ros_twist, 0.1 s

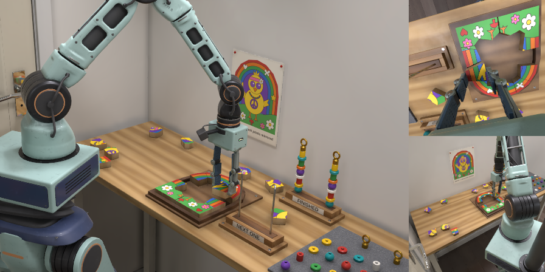R 295 -388 75, 0 0 -100, 42 91 0, 47. Base. Camera -1116 -807 848, 87 30 -39, 34 -94 4

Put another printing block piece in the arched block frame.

twist: {linear: {x: 0.000, y: 0.000, z: 0.000}, angular: {x: 0.01, y: -0.03, z: 0.02}}
gripper: {position: 0.042}
cmd_vel: {linear: {x: 0.000, y: 0.000}, angular: {z: 0.00}}
